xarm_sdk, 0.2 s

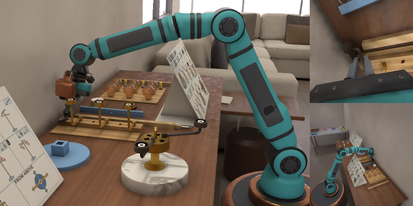R 835 392 44, 11 29 -95, -97 -18 -17, 17. Base. Camera -48 1437 537, 42 -85 -32, -89 -45 2
arm.set_servo_cartesian([834.9, 392.2, 44.1, -169.9, 15.2, -76.6])
arm.set_gripper_position(132)
base.move(0.0, 0.0, 0.0)

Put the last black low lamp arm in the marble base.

arm.set_servo_cartesian([835.8, 395.0, 35.4, -169.7, 15.1, -76.6])
base.move(-0.1, 0.0, 0.0)
